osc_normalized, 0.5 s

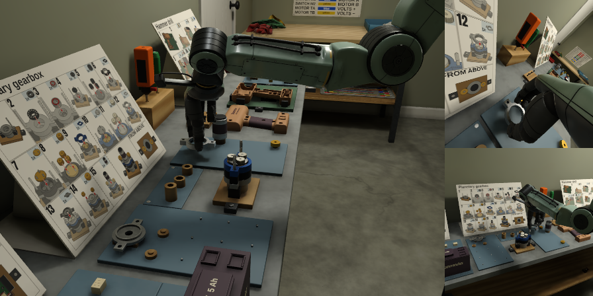R 624 -246 47, 0 0 -100, -8 -100 0, 49, tips 19 20 149, 30 88 150, 8 88 150, -13 50 69. Camera 753 659 437, -19 -89 -42, -98 21 0

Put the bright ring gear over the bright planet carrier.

[-0.034, 0.122, 0.161, 0.001, 0.002, 0.266, 0.41, 0.000, 0.000, 0.000, 0.000, 0.000, 0.000, 0.000, 0.000, 0.000, 0.000, 0.000, 0.000]
